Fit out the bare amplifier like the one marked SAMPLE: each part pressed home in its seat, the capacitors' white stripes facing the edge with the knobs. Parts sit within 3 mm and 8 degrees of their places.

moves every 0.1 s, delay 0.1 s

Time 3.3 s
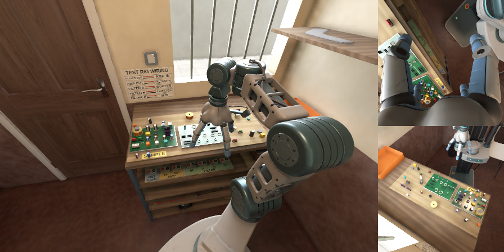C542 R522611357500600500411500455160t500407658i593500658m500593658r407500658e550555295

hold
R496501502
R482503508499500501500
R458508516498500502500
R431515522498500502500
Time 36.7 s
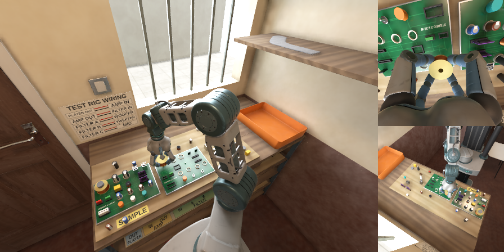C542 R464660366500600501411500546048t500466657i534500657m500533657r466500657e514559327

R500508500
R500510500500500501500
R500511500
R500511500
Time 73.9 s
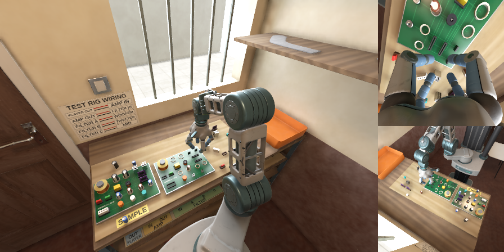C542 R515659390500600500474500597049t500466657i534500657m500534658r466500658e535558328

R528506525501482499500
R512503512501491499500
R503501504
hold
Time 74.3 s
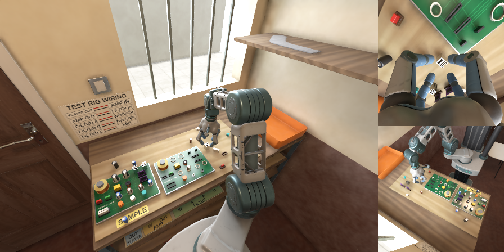C542 R526661399500600500453500588049t500466657i534500657m500534658r466500658e538562337

hold
hold
hold
R499500500
hold
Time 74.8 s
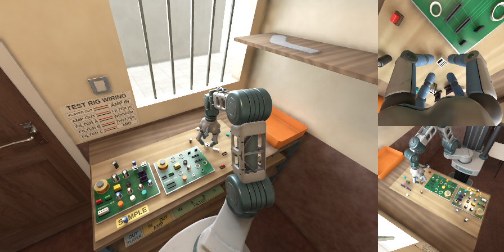C542 R525661399500600500453500588049t500466657i534500657m500534658r466500658e538562337

R499500500
hold
hold
R499506500t500504501i495500500m500495500r506500500
R499512499
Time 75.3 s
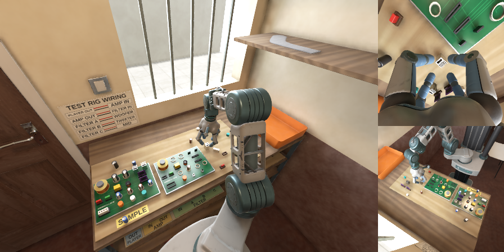C542 R525661399500600500453500588049t500466657i534500657m500534658r466500658e538562337

R499516499500499500500t500504500m500495500r506500500
R499516500t500506500i495500500m500495500r506500500
R500513500t500506500i495500500m500495500r506500500
R500509500t500505500m500495500r506500500
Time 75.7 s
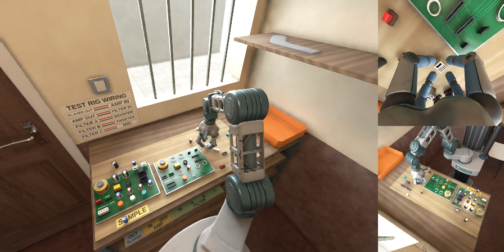C542 R524668399500600500453500588037t500472658i529500657m500528658r473500658e537564340

Rt500506500i495500500m500495500r506500500
R500502500t500506500i495500500m500495500r506500500
Rt500506500m500495500r506500500
Rt500506500i495500500m500495500r506500500
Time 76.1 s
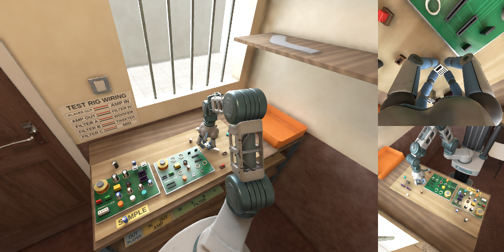C542 R525669399500600500453500588024t500479658i523500657m500522658r480500658e537564340

Rt500500499i495500500m500500499r501500499
Rt500500499i495500500m500500499
R500500500t500505498i498500499m500495498r506500497
R500497500t500510497i492500496m500488496r513500495
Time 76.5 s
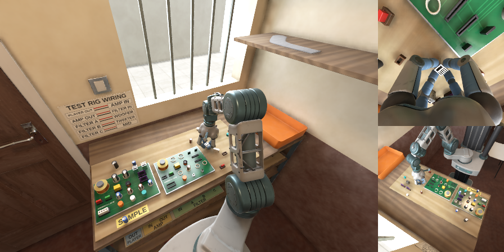C542 R525669399500600500453500588024t500479658i520500658m500522658r480500658e537564340

R500488500t500512496i488500494m500484494r517500493e504498494
R498478499t500511495i488500493e504496490
R489469494m500485493
R474467489i488500494
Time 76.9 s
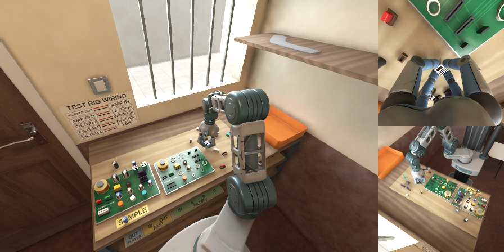C542 R524665399500600500453500588021t500481658i519500657m500521658r482500658e538563338

R453478480500501500500t500512494i487500493m500483492r517500491
R441492474t500513494i485500492m500482491r519500490
R448504476t500514493i483500491m500480489r521500489
R464510484
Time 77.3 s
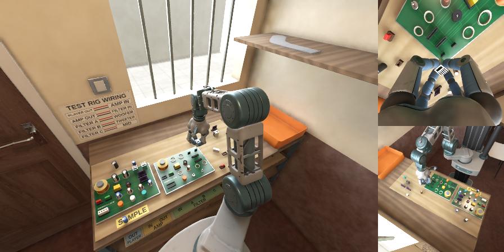C542 R507655392500600501453499589020t500481658i519500657m500521658r482500658e532559331

R483508492m500480490
Rt500512494i486500493m500483492r517500491
R500500500t500510496i489500495m500486494r515500493
hold
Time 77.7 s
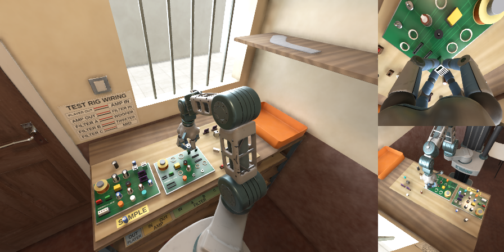C542 R497658387500600500453500589020t500481658i519500657m500521658r482500658e528559331

Rm499485493
R500500500
hold
R501503500500499499500
R501506499
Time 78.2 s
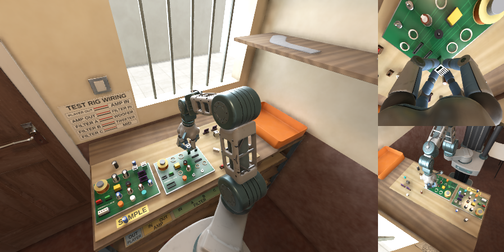C542 R497658387500600500453500589021t500481658i519500657m500521658r482500658e528559331

R500508499
R500508499
R500510500
R500511500
